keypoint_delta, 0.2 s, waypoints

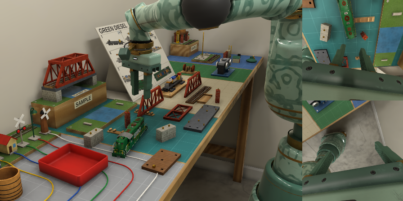R 578 128 1505, 0 100 0, 64 0 76, 110. L -29 305 896, -1 100 2, -74 -2 67, 37. Base. Camera 421, 0 34 94, 100 0 0

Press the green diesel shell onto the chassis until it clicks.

R500500500 L482509448490499485507499512 B500500500
